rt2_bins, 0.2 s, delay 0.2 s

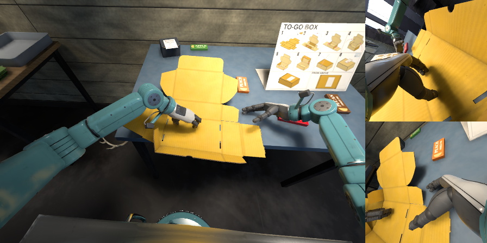R 547 -249 853, -21 92 -33, 87 2 -50, 96, tips 16 -12 123, 21 106 124, 4 106 125. L 506 16 818, 28 -5 -96, 8 100 -3, 58, tips 14 -9 124, 21 -82 125, 4 -83 125. Base. Head 4 54. Camera 149 5 1325, 59 4 -81, 7 -100 0

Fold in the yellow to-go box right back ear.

0 128 128 128 128 128 128 0 128 128 128 128 128 128 128 128 128 128 128 128 128 128 128 142 129 127 128 128 128 128 128 128 128 128 128 128 128 128
